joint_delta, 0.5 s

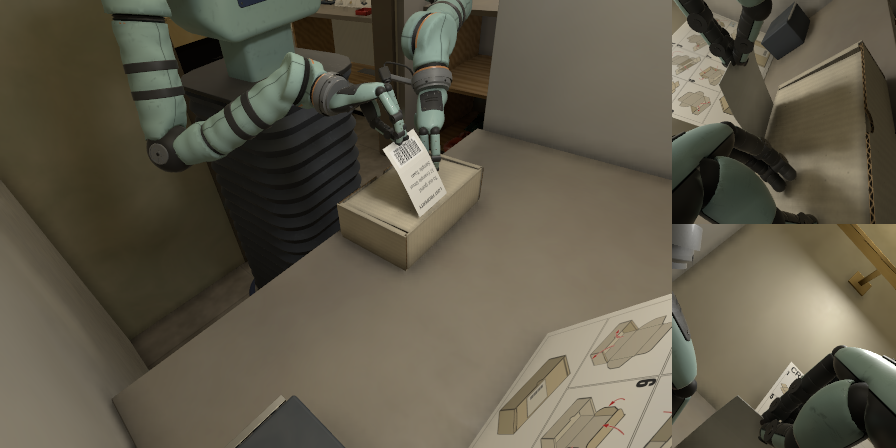R joints 5 17 -28 124 129 60 -149, 474 -143 1012, 71 1 -71, 70 -3 71, 0, tips 13 30 103, 17 37 104, 2 38 103. L joints 58 25 -66 91 59 -61 43, 465 -58 923, 4 -5 -100, -63 78 -6, 30, tips 13 -18 105, 17 -61 105, 4 -61 105. Torso joints 335. Base. Camera 775 -571 1286, -57 52 -63, 74 66 -12

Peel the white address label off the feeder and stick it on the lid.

R395455502459317292714500t503524489i497482489m502493495 L490497498494484514495503t502504500i500500500m500500500 B500500500
